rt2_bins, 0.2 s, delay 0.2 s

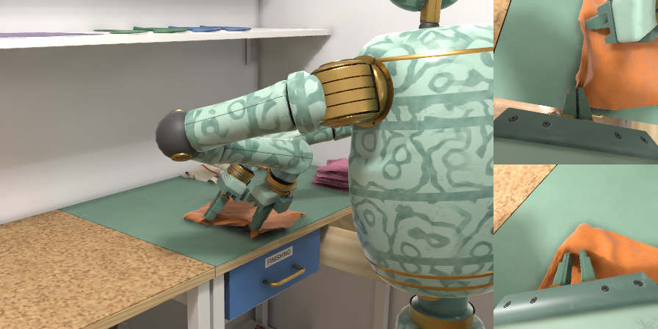R 578 160 818, 28 51 -82, 87 -49 0, 16. L 411 145 837, 49 9 -87, 18 -98 0, 2. Base. Camera -603 995 1312, 75 -61 -24, -63 -78 0

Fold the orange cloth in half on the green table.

0 128 128 128 128 128 128 218 125 129 129 128 128 128 255 128 128 128
